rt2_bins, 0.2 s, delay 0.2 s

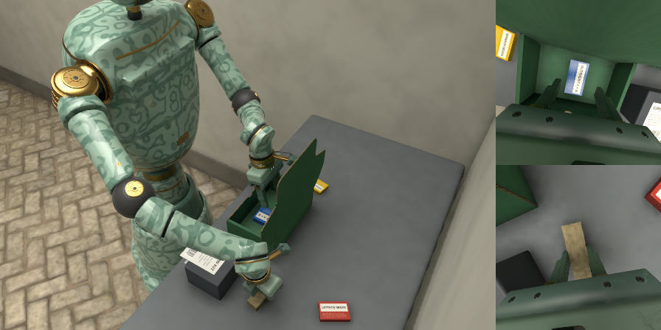R 594 -262 798, 4 21 -98, 98 -19 0, 32. L 493 -40 903, 21 -1 -98, -4 -100 0, 64. Base. Camera 855 -723 1744, -39 62 -68, 86 51 -3

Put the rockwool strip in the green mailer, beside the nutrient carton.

0 126 126 152 128 128 126 190 129 161 128 128 128 119 92 128 128 128
